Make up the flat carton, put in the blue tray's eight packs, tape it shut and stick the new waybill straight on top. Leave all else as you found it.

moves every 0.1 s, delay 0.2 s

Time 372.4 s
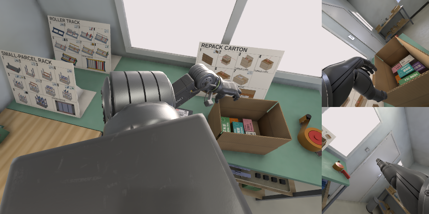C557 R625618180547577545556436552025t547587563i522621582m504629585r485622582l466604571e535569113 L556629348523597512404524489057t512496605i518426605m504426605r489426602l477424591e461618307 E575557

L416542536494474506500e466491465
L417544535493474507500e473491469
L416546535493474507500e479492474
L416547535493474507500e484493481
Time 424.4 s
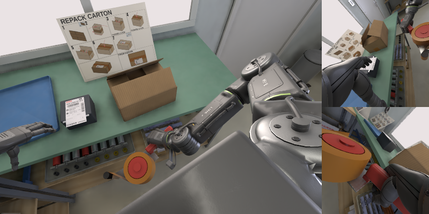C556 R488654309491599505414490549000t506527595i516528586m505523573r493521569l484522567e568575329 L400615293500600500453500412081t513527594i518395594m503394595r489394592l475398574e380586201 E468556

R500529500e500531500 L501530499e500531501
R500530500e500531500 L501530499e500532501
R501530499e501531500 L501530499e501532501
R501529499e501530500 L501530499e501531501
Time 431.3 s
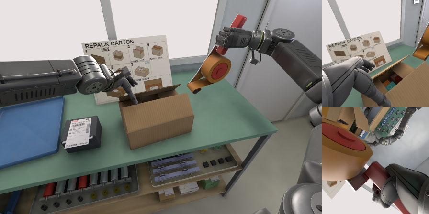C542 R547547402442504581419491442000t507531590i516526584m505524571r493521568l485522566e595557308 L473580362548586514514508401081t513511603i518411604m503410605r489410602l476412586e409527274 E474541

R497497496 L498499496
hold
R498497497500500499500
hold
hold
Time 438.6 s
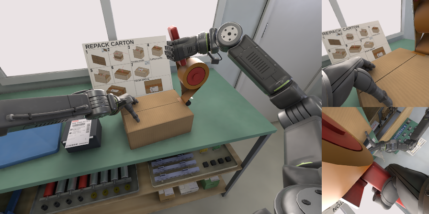C541 R500552386439519577426522436000t507531588i516526584m505524568r494522568l485524567e585568316 L471601362548586516514510402081t517510603i518412605m504410605r493408601l476412586e407541278 E474541

R489491497499501502500
hold
R499495499t502507493
Rt502508493
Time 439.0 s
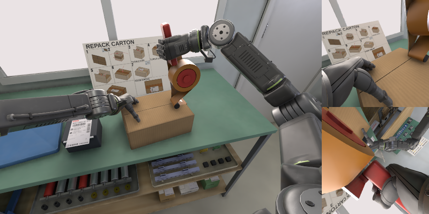C541 R494550384440520577426522436000t507532588i516526584m505525568r493522568l485523566e583567318 L472601362548586515514510401081t517510603i518412605m504410605r493408601l476412586e408541278 E474541

hold
hold
hold
hold
R500500500
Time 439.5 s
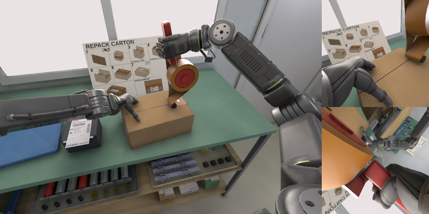C541 R494549384439519577426521436000t508532588i516526584m505525568r493522567l485523566e583567318 L472601362548586516514510401081t517510603i518412605m504410605r493408601l476412586e408541278 E474541

R500501501
R500501502
hold
R500500500500500498500
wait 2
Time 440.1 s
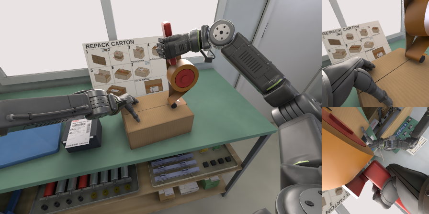C541 R494550384439519577426521436000t508532588i516526584m505525568r493522567l485523566e582568318 L472601362548586516514510401081t517510603i518412605m504410605r493408601l476412586e408541278 E474541

L501504499t496497501i500501500m499504500r497504501l500502501
L501493499t496487503i500508502m499507500r497512501l500507504
L501480499t497472504i500515503m500511500e503483498
L503471498502502500500t498457501i499520502m500514500e502479496
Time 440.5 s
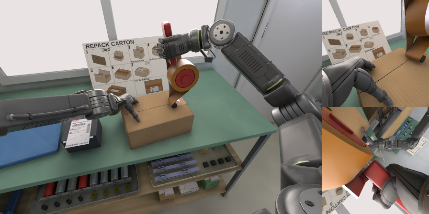C541 R495550384439519577426522437000t508532588i516526584m505525568r493522567l485523566e582568318 L472601362548586515514510401081t517510603i518414605m504411605r493408601l476413586e408541278 E474541

L506467495506503501500t501459496i499518500m500512500
L511475492511506503500t501472493i500512498m500509500r499503500l500502501
L516484491516508505500t498509500i501503498m500510502r499516501l500513504
L520491491519510506500t498511501i501504498m500519500r499522501l501524502
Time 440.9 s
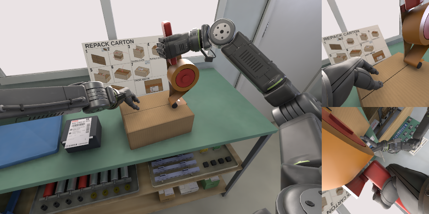C542 R495550384439519577426522436000t508532588i516526584m505525568r493521567l485523566e583567317 L473593361548586517512513402021t514467605i517440609m504427605r490420602l476419590e408536276 E474541

L517494493517508505500i501505498l501522501
L511496495r500512499l500513499
Li500503499r501508499l500504499
L501499498502501500500
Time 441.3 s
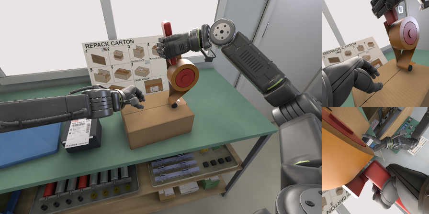C542 R495550384439519577426522436000t508532588i516526584m505525568r493521567l485523566e583567317 L478590359545585528502530405016t513474605i518446606m504445606r489441603l477443592e405540276 E474541

L500499498m500501500
hold
hold
R499497497 L502498498502501500500
L505497497505502501500
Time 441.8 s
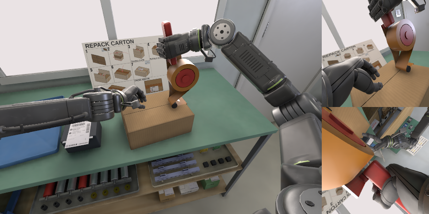C542 R495550384439519577426522437000t508532588i516526584m505525568r493521567l485523566e583567317 L479590359545584530500533406014t513474604i518447605m504447605r490447602l477445592e404542276 E474541

R499497496 L510496495510505503500
L515495492515507505500
L519494491518509506500
R500498498 L520495491520510506500
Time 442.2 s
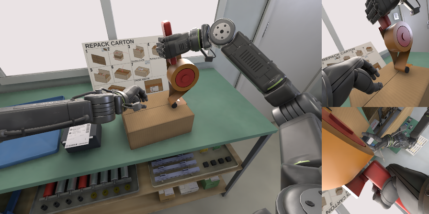C542 R494549383439519577426522437000t508532588i516526584m505525568r493521567l485523566e583567317 L481589359544583533497539408014t513474604i518447605m504447605r490447602l477445592e404544276 E474541

L521496491521510506500
L521499490522510506500e502535501
L521501490522510506500e504535501
L521503490522511506500
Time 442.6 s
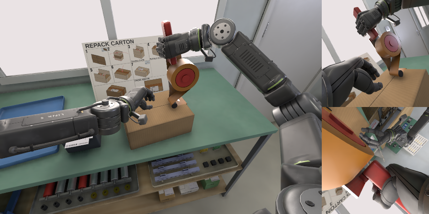C542 R494549383439519577426522437000t508532588i516526584m505525568r493521567l485523566e583567317 L487588357543578546484557419014t513474604i518447605m504447605r490447602l477445592e403552276 E474541

L522505490521511506500
L521507491520510506500
L517517492517508505500
L512526494513506503500
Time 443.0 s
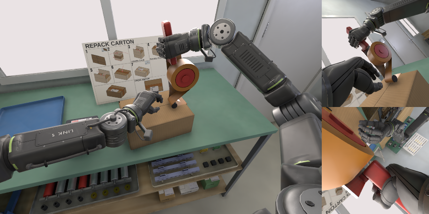C542 R494549383439519577426522437000t508532588i516526584m505525568r493521567l485523566e583567317 L494589355544569558471572437014t513474604i518447605m504447605r490447602l477445592e404563276 E474541

L506532496
L503531497e508534492
L501524498
L500516498
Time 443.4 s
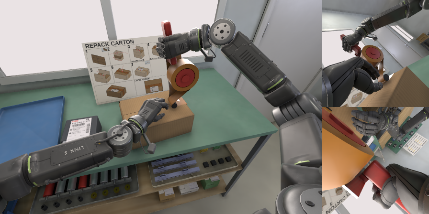C542 R494549383439519577426522437000t508532588i516526584m505525568r493521567l485523566e583567317 L498596354545562564465579449014t513474604i518447605m504447605r490447602l477445592e407577274 E474541

hold
Lt500506502
Lt500510503
L501503500t500512503
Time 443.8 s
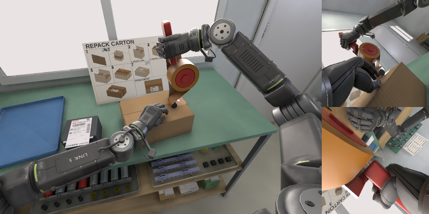C541 R494549384439519577426522437000t508532588i516526584m505525568r493521567l485523566e583567318 L498601354545561565465579450006t513466602i518447605m504447605r490447602l477445592e408582273 E474541

Lt499514504
Lt499516504
Lt499518504
Lt500520504
Lt500521504
Lt500523503
Lt500524503
Lt500525503
Lt500526503
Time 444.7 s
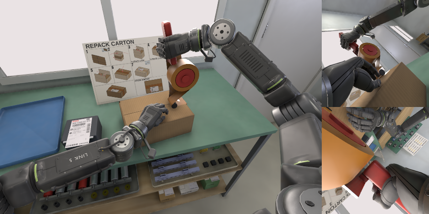C541 R494550384439519577426522437000t508532588i516526584m505525568r493521567l485523566e583567318 L498601354545561565465579450007t513467603i518447605m504447605r490447602l477445592e408582273 E474541

R500498498 Lt500527503
Lt500529503
Lt500530503
Lt500531503
Lt500532503
R499499499 Lt501533502
R501499499500498501500 Lt501533502
R504498498500495507500 L500505499t501534501
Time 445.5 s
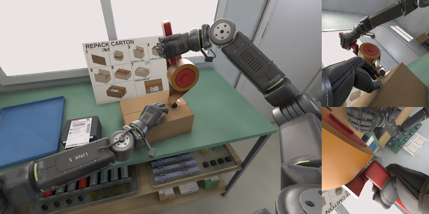C541 R494549383439519577426522437000t508532588i516526584m505525568r493521567l485523566e583567318 L498600354546561565465579450009t513469604i518447605m504447605r490447602l477445592e408582273 E474541

R506500498501494510500 Lt501535501
R503504497501495509500 L500504499
R496507496 Lt501535501
R487507494501498500500
